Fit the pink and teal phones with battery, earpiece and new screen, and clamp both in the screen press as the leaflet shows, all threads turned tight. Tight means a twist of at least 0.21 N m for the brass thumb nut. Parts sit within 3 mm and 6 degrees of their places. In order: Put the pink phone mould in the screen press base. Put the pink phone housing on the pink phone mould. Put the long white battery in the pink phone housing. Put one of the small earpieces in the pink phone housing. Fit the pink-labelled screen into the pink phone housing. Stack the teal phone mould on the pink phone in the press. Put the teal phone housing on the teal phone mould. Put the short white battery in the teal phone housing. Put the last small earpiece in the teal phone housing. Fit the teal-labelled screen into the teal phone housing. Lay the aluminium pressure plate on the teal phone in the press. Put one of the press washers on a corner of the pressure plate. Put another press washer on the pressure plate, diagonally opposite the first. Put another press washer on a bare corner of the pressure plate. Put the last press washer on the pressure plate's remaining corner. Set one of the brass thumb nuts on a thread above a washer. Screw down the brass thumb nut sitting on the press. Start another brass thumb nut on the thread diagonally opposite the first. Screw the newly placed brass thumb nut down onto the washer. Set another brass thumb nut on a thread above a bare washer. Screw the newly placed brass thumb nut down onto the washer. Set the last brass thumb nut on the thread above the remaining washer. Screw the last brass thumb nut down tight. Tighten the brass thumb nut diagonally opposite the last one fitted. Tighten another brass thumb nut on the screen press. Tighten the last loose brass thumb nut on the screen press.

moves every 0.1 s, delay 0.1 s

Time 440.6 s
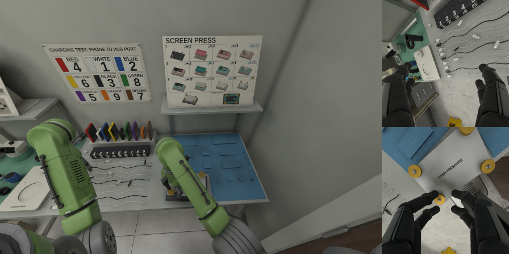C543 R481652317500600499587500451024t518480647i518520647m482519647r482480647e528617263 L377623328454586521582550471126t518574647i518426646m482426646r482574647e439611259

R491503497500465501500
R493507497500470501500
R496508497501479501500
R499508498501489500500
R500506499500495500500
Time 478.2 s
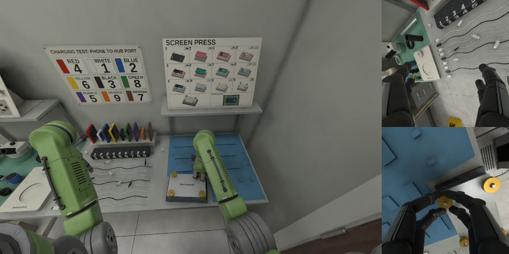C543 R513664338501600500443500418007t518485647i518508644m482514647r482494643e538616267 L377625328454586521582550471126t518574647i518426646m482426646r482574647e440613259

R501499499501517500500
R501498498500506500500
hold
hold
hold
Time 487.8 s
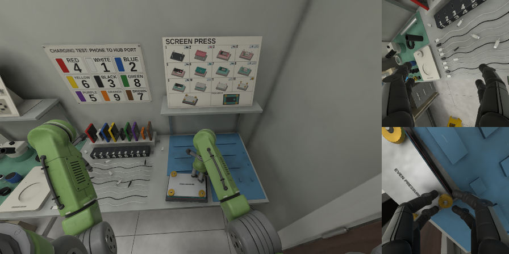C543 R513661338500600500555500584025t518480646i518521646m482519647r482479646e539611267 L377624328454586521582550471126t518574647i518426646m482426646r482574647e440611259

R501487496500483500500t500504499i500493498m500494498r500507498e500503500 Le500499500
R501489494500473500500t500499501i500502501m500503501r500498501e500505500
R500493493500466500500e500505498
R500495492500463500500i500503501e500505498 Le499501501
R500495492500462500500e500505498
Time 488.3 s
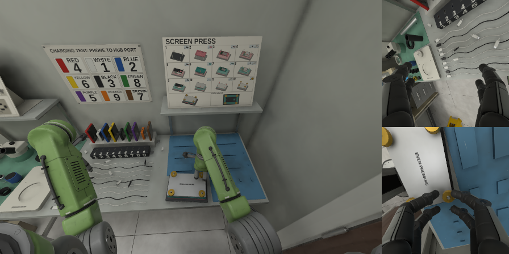C543 R512656335500600500509500600023t518481647i518520646m482519647r482480647e539613265 L377624328454586521582550471126t518574647i518426646m482426646r482574647e439611259

R500495492500462500500m500501500e500505498 Le500499501
R500496491500462500500e500505496
R500496491499462500500e500505497 Le500499500
R500496491499462500500e500503496
R500496491500462500500
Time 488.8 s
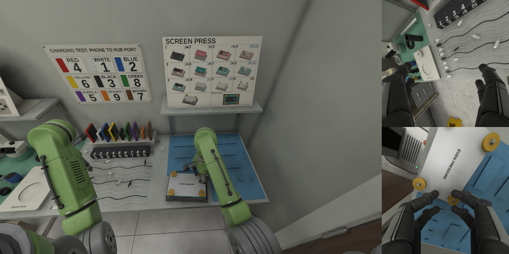C543 R512654331500600500442500582023t518480647i518520646m482520647r482480647e539616263 L377624328454586521581550471126t518574647i518426646m482426646r482574647e440611259

R501497490500461499500
R501496490500461500500
R501496490500462500500
R501497490500462500500e502499494
R500498490499462500500e502499495
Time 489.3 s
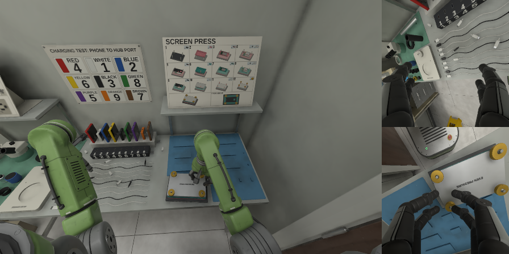C543 R512653327500600501403500524023t518480647i518520646m482520647r482480647e540618260 L377624328454586521582550471126t518574647i518426646m482426646r482574647e440612259

R500498490499462500500e502499495
R500499490500462500500e502501494
R501498490500462500500e502500493
R501499490500462500500e502500494
R501499491500462500500e502500493
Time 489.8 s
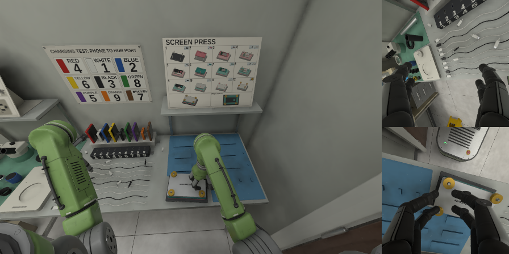C543 R512653322500600500410500456023t518480647i518520646m482520647r482480647e541618256 L377625328454586521582550471126t518574647i518426646m482426646r482574647e440612259

R501500491500462500500e502500494
R501501491500461500500e502500494
R500501491500461500500e502501494
R500502491500462500500e502501495
R501502492500462500500e502502495
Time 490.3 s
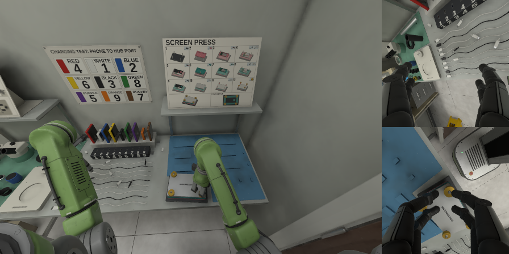C543 R512653318500600500460500408023t518480647i518520646m482520647r482480647e542619252 L377625328454586521582550471126t518574647i518426646m482426646r482574647e440612259

R501505492500464500500e502503495
R501508493500468500500
R501509495500477500500
R501508498500488500500
R501506499500496500500
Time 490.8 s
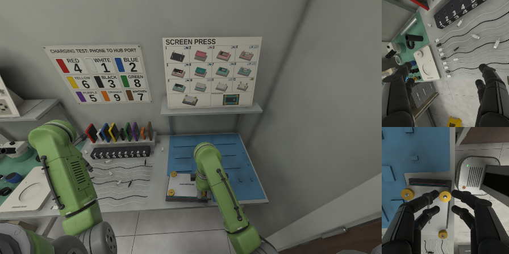C543 R512657315500600500508500400023t518480647i518520646m482520647r482480647e543622250 L377624328454586521581550471126t518574647i518426646m482426646r482574647e440612259

R500503499500499500500e501500499
Re501496498 Le500500500
hold
R501500499
R501500499
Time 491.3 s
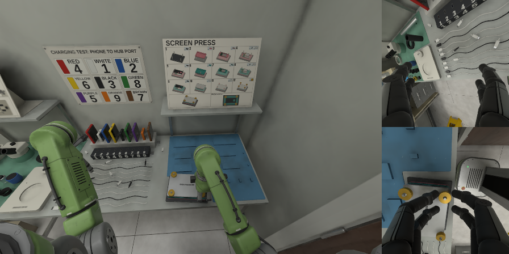C543 R512659315500600500509500400023t518480647i518520646m482520647r482480647e543622250 L377625328454586521581550471126t518574647i518426646m482426646r482574647e440613259

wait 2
R501502499
R501505499
R501508500501500500500
R500509500
R500509499
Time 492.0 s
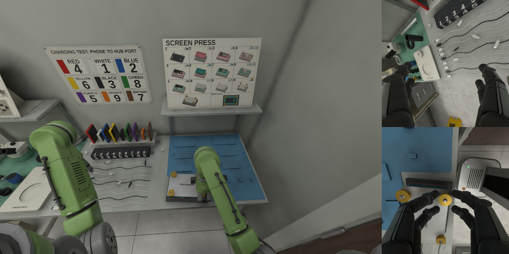C543 R512662315500600500508500400023t518480647i518520646m482520647r482480647e544625250 L377625328454586521581550471126t518574647i518426646m482426646r482574647e440613259

R500506499
R501503499
hold
R501500499
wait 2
Rt500505500i500495501m500495500r500507500
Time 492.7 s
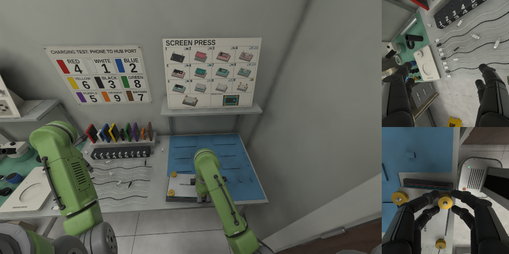C543 R512664315500600500509500400023t518480647i518520646m482520647r482480647e544627249 L377625328454586521581550471126t518574647i518426646m482426646r482574647e440613259

Ri500490498r500510498
Ri500490497m500495500r500511497
Ri500489496r500511496
Ri500490497r500510496
Rr500511496
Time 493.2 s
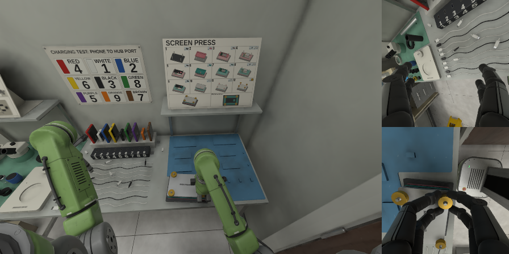C543 R512664315500600500508500400008t518485647i518509644m482515647r482490645e544627249 L377625328454586521582550471126t518574647i518426646m482426646r482574647e440613259

Ri500491497r500511495
Ri500490496r500512495
Ri500489495r500512494
Ri500489494
Ri500492496r500508496
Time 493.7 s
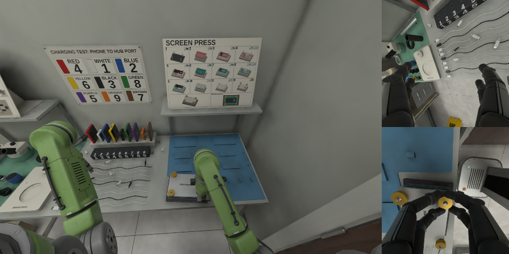C543 R512664315500600500508500400005t518485647i518506644m482515647r482493644e544627249 L377625328454586521582550471126t518574647i518426646m482426646r482574647e440613259

hold
R501499499500502500500
R501499499500513500500
R501499499500524500500
R501499499500522500500
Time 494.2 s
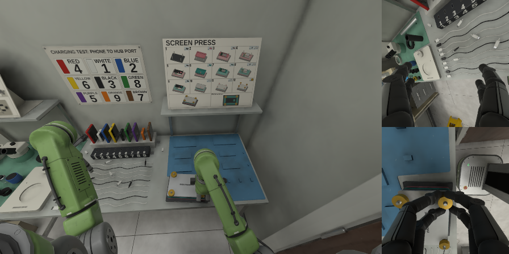C543 R512664315500600500491500400004t518485647i518506643m482515647r482493644e544625249 L377625328454586521582550471126t518574647i518426646m482426646r482574647e440613259

R501499499500513500500
R501499499500505500500
hold
hold
R501498499500514500500
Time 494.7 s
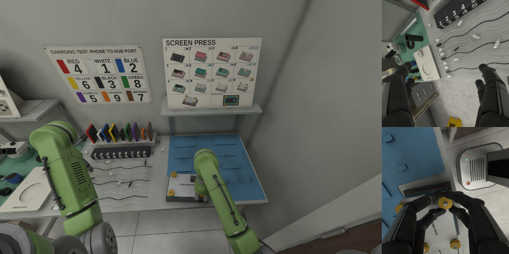C543 R512664315500600500479500402004t518485647i518505643m482515647r482493643e544625249 L377625328454586521582550471126t518574647i518426646m482426646r482574647e440613259

R501498499500526500500
R501498499501523500500
R501498499501513500500i500497498r500504498
R501498499500507500500i500499499r500502499
Rr500499500
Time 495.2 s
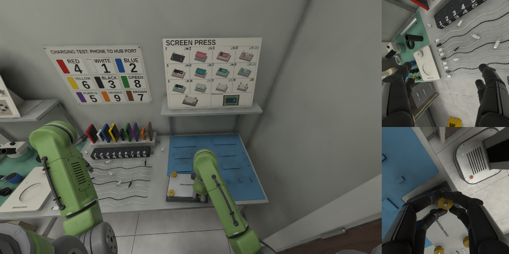C543 R512664315501600499453500412000t518485647i518502642m482515647r482497643e544623249 L377625328454586521582550471126t518574647i518426646m482426646r482574647e440612259

R501497499501502501500i500503501r500498501
Rr500497501
hold
hold
R501497499500500501500
